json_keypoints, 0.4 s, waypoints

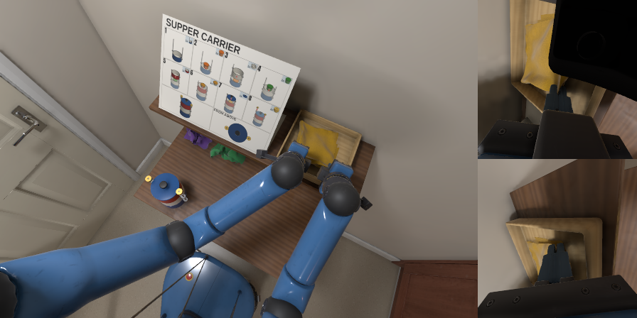R 664 -197 365, 67 3 -74, -74 0 -67, 3. L 664 -80 365, 67 -4 -74, -74 0 -67, 3. Base. Camera 293 -51 1037, 36 17 -92, 47 -88 2
{"right": {"points": [583.4, -199.9, 453.6, 672.4, -196.8, 372.4, 655.6, -196.7, 357.2]}, "left": {"points": [583.7, -75.1, 454.1, 655.9, -79.7, 357.6, 673.1, -79.7, 373.3]}, "base": [0.0, 0.0, 0.000]}

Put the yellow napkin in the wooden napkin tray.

{"right": {"points": [580.7, -200.2, 451.3, 673.0, -196.7, 372.9, 648.7, -196.5, 351.1]}, "left": {"points": [581.6, -74.8, 451.8, 647.0, -79.5, 349.5, 675.6, -79.5, 374.9]}, "base": [0.1, 0.0, 0.000]}
